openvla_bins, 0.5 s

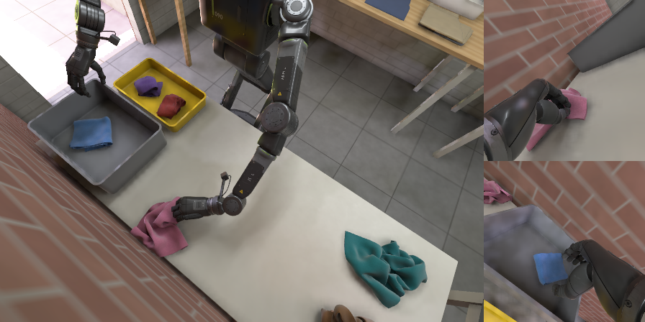R -527 -264 834, -12 50 86, -46 74 -49, 60, tips 15 9 124, 21 84 125, 4 84 125, -13 85 122, -28 86 109. L -225 174 855, -60 36 71, 79 21 57, 0, tips 15 -44 124, 21 -55 126, 4 -54 125, -13 -54 122, -28 -56 109. Base. Camera 892, 7 -42 -90

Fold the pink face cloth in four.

128 128 128 128 128 128 159 128 128 128 128 128 128 128 128 128 128 128 128 128 128 128 130 128 121 128 125 122 43 127 132 128 127 127 127 128 125 127 128 125 128 128 125 128 128 128 128
